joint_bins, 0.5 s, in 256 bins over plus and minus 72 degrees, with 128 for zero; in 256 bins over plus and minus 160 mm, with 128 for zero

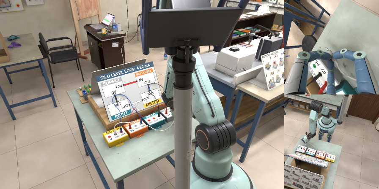R joints 10 33 126 -86 31 -24, 379 -209 64, 7 -55 -83, -8 83 -56, 9, tips 0 -11 131, 12 5 133, -12 4 132. Torso joints 290. Base. Camera -372 534 907, 73 -42 -54, -52 -86 -2

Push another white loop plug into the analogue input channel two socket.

133 103 127 210 115 60 0 128 128 128 128 128 128 128 128 128 128 128 128 128
